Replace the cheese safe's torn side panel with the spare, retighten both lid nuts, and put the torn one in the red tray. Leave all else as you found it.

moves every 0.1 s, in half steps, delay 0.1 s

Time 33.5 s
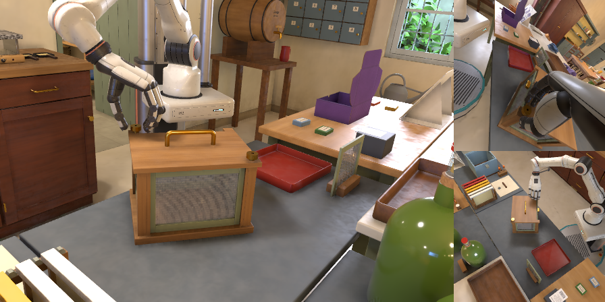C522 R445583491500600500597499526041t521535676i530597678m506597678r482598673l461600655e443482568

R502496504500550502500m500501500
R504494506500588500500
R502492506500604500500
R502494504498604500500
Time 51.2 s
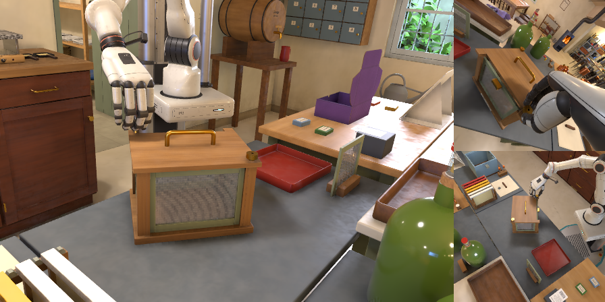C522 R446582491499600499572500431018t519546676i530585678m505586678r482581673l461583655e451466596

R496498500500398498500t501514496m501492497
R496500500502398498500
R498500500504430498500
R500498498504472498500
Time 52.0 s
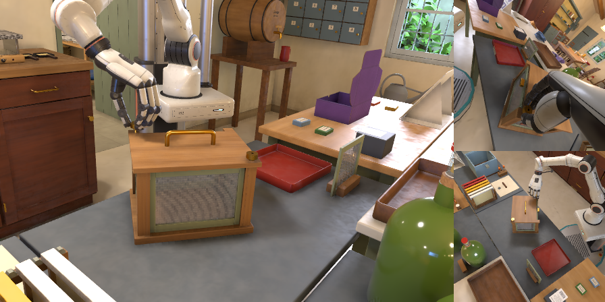C522 R445581491500600500600500504018t520546676i530585678m506586678r482581673l461583655e443478574

R500488502500502500500
R502480500500512500500t502515496
R504474500500524500500
R506474496500540500500
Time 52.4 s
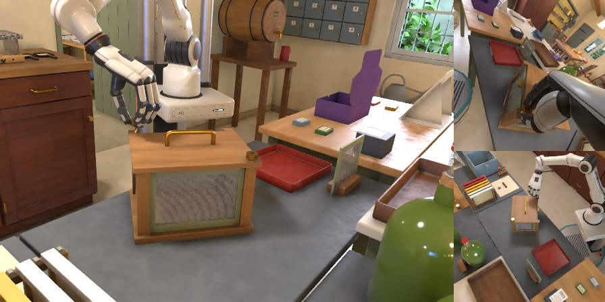C522 R445579491500600500600500498018t520546676i530585678m506586678r482581673l461583655e443477575

R513480491500556500500
R519490483500566500500
R523494479498568500500
R527496480498572502500
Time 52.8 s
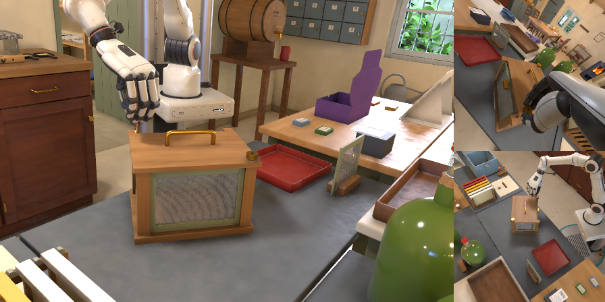C522 R448576488500600502590501456018t521546676i530585678m506585678r482581673l461583655e446471584

R525496482498572502500
R525498482498566502500
R521498483496560502500
R519500485496554502500
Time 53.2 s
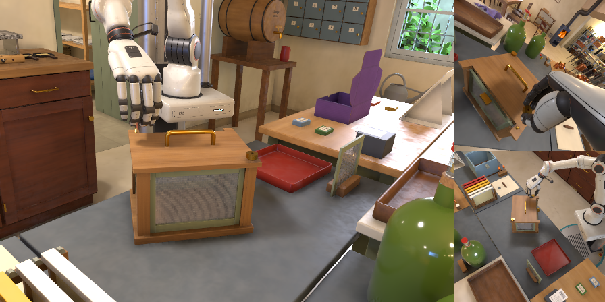C522 R453576483500600502555501417018t521546676i530585678m506585678r482581673l461583655e452466594

R515506491498548502500
R508516497498540502500
R504522500498532502500
R502526502498518502500
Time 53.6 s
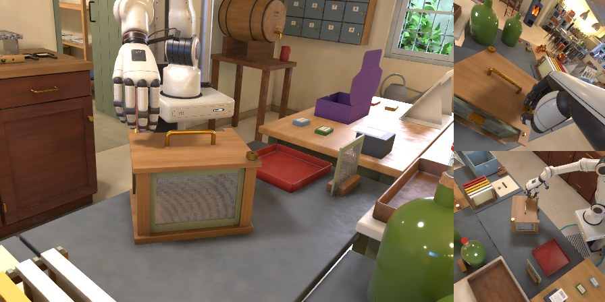C522 R456578481501600501524501403018t521546676i530585678m506585678r482581673l461583655e456464599

R502526502498508502500
R500520500
R500510502500500502500
R500504502i499491498m500492496
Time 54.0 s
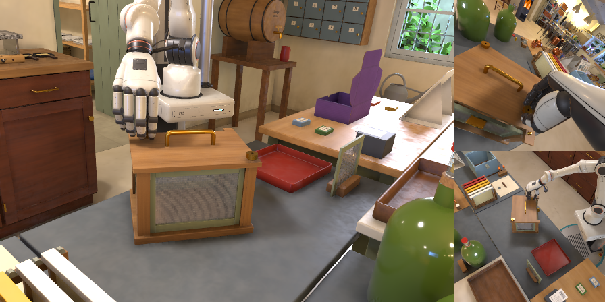C522 R456583480500600500518500402018t521546676i530585678m506585678r482581673l461583655e457465598

hold
hold
hold
Rt500508498i500496498m500496498
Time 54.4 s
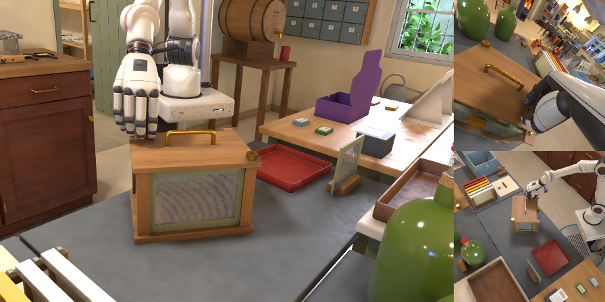C522 R456583481500600500518500402018t521545676i530585678m505585677r482581673l461583655e457465598

Rt499500500i500500499m501500500
Rt500499500i500501500m500501500r500501500l500501500
Rt500499500i500502501m500502500r500502500l500502500
Rt500498500i500502501m500502500r500503500l500503500
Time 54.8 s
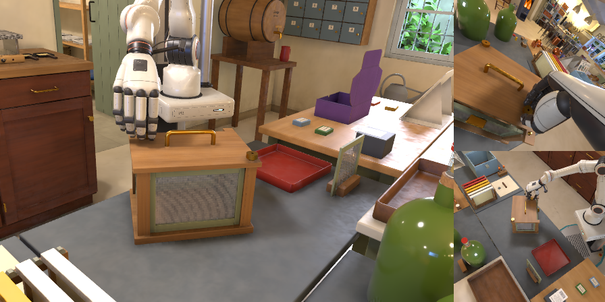C522 R456584481500600500518500402022t521543677i530587678m505586677r482581673l461584655e457465598

Rt500498500i500503500m500503500r500504500l500504500
Rt500497500
Rt500499500i500503500m500502500r500506500l500506500
Ri500502500r500507500l500507500
Rm500501501
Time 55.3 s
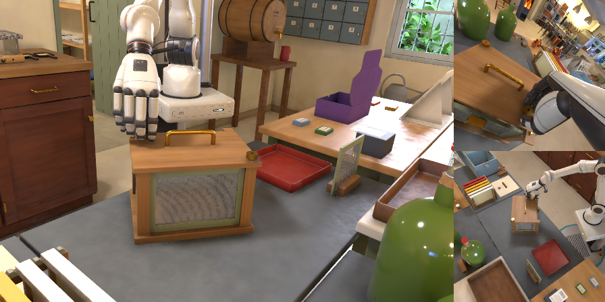C522 R456584481500600500518500402028t521541677i530590678m505589677r482586673l461589655e457465598

R500492502t501496500i500505500m500506501r500507500l500507500
R500482502t501495500i500506500m500507501r500507500l500507500
R500472502m500506500l500505500
R500462502t500498500
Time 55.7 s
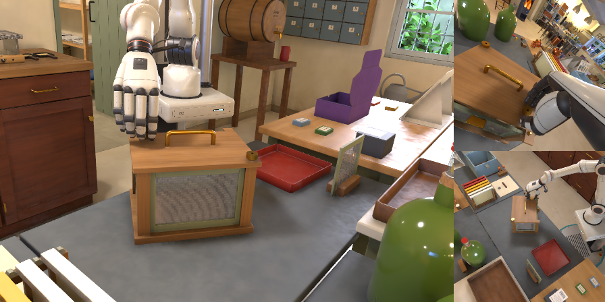C522 R456582481500600500518500402036t521538677i530595678m505595678r482596673l461599655e457464599

R500462500
R500468500
R500478502
hold
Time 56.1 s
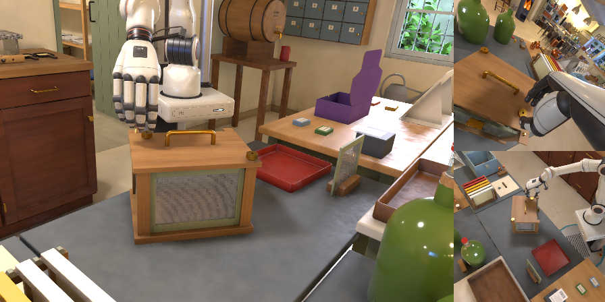C522 R456575481500600500518500402040t522536677i530597678m505597678r482598673l461600655e458463602

hold
hold
hold
R502498500
hold
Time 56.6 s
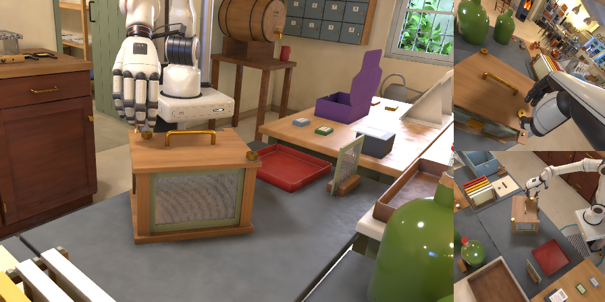C522 R456574481500600500518500402040t522536677i530597678m505597678r482598673l461600655e458463603

hold
R500498500
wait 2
B501499500
B505494500
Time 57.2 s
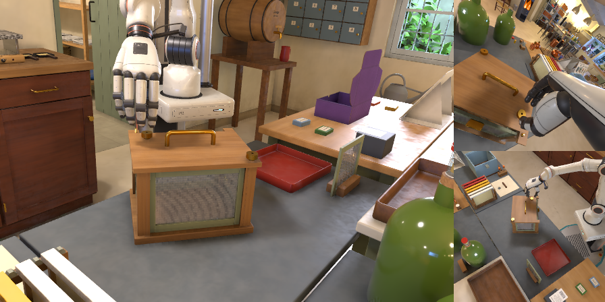C522 R456573480500600500518500402040t522536677i530597678m505597678r482598673l461600655e458463603

B513486500
B522475500
B530466500
B536459500
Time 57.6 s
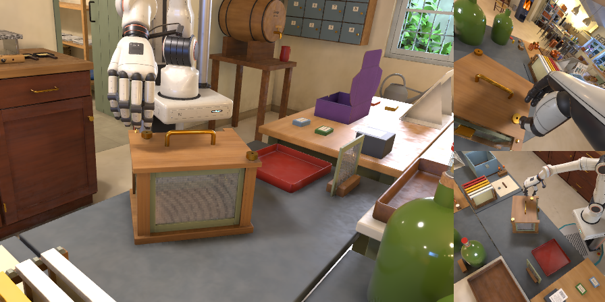C522 R454573473500600500518500402040t522536677i530597678m505597678r482598673l461600655e455463596

B539456500
B539456500
B538458500
B535461500
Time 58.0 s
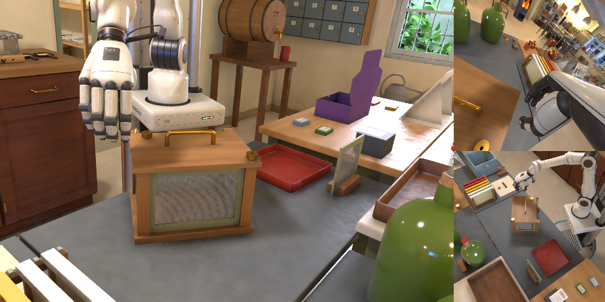C522 R445574449500600500518500402040t522536677i530597678m505597678r482598673l461600655e447463572

B529467499
B521476499
B511487500
hold
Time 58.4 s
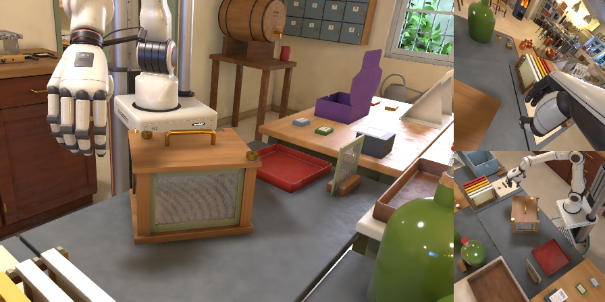C522 R439574431500600501518501402040t521536677i530597678m505597678r482598673l461601655e441463553

hold
hold
hold
R500492500500502500500
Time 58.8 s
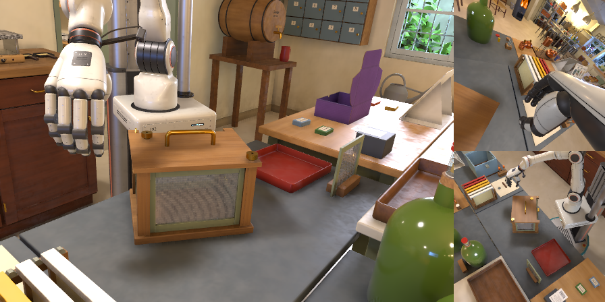C522 R439573430500600500518500402040t522536677i530597678m505597678r482598673l461601655e440463552

R500484502500504500500
R504480504500510500500
R510482507500514500500
R516484507500520500500
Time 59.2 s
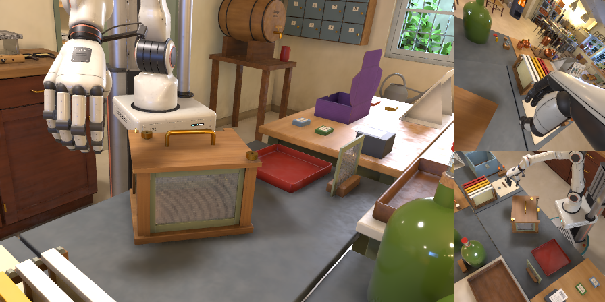C522 R439571430500600500514500401040t522536677i530597678m505597678r482598673l461601655e441463554

R519488509500524502500
R525496512502526502500
R527498510502528502500
R529500510500530502500
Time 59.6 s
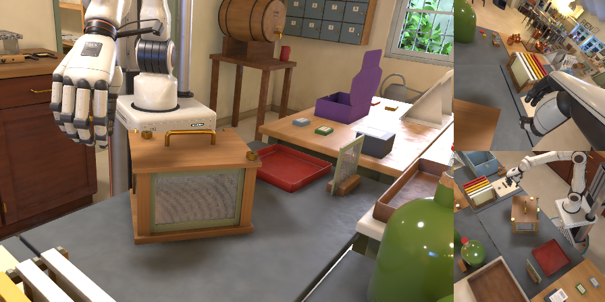C522 R443569432500600500496500400040t522536677i530597678m505597678r482598673l461601655e443462558

R531500512500532500500
R535498514500534500500
R539498515502536502500
R547500517502546502500
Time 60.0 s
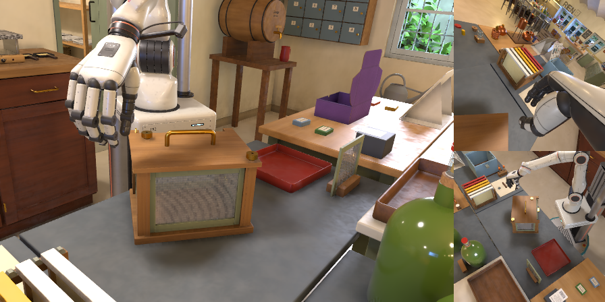C522 R450569434501600500472500404040t522536677i530597678m505597678r482598673l461601655e445462560

R557500520502554502500
R565500522502562502500
R572502527502570502500
R578502529502574500500
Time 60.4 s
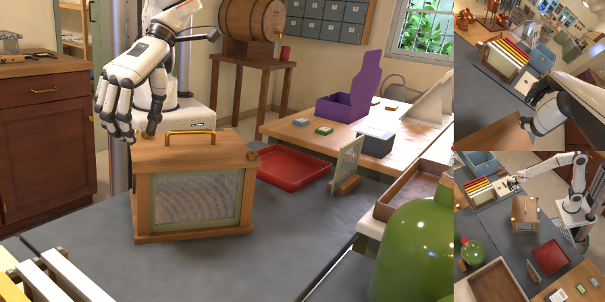C522 R462568438500600499437499423040t522536677i530597678m505597678r482598673l461601655e449463556

R582504529504578500500
R586504532506582500500
R588504532506582498500
R590504534506584498500
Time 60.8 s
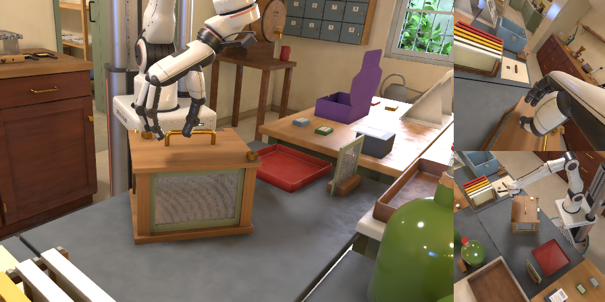C522 R478568444499600498404498472040t522536677i530597678m505597678r482598673l461601655e461468542

R592506534506588498500
R594504532504590496500
R594504532504590496500
R590504534504588496500
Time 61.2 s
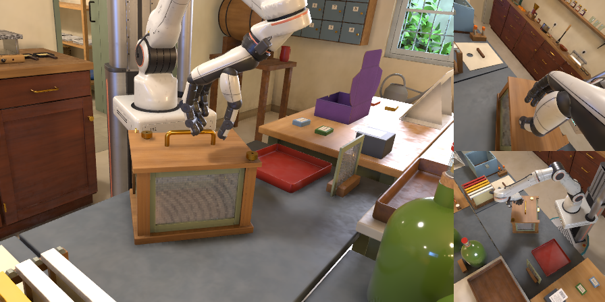C522 R498568450498600498407499537040t522536677i530597678m505597678r482598673l461601655e475481526

R588504532504586496500
R574508527504576494500
R557514520502564494500
R535520514502548494500
